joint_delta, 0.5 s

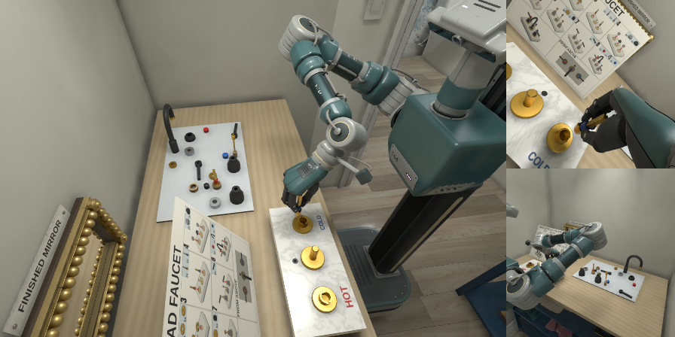R joints 118 21 -104 128 70 -74 99, 411 75 139, 1 1 -100, 97 24 1, 6, tips 15 35 124, 24 58 126, 6 54 125, -10 43 58, -22 41 53. Torso joints 578. Base. Camera 566 456 717, -7 -67 -74, -99 12 -2

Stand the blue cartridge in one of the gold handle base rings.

R489424496507496409684494t502507498i499494498m500498499r500500500l501500501 B500500500
